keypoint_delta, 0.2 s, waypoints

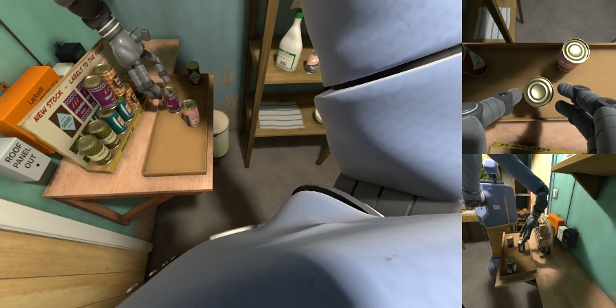R -237 389 529, 44 90 -1, -2 0 -100, 53, tips 0 -39 176, 15 38 178, -15 37 178. Base. Camera 501, 0 84 54, 100 0 0

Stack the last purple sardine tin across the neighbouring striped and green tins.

R500524500500500496500500504t500501500i500499500m500500500 B500500500
